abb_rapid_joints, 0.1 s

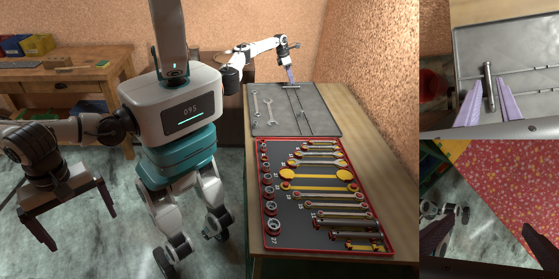R joints 19 112 6 116 -59 102 -153, 299 -412 258, 0 0 -100, 0 -100 0, 128. L joints 94 131 -91 40 -79 73 -44, -101 861 66, 24 29 -93, 76 -65 0, 27. Torso joints 339. Base. Camera 773 -359 787, -64 44 -63, 60 80 -5
T_ROB_R: MoveAbsJ [18.6,112.4,5.9,115.9,-59.1,102.0,-153.3], vmax, fine, tool0;
T_ROB_R: g_MoveTo 128.0;
T_ROB_L: MoveAbsJ [94.1,131.3,-90.9,40.5,-78.5,72.8,-43.5], vmax, fine, tool0;
T_ROB_L: g_MoveTo 27.0;
Set_torso [339.3];
Set_base [0.0,0.0,0.0];

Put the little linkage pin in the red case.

T_ROB_L: MoveAbsJ [96.2,131.0,-92.9,39.6,-78.8,71.6,-44.4], vmax, fine, tool0;
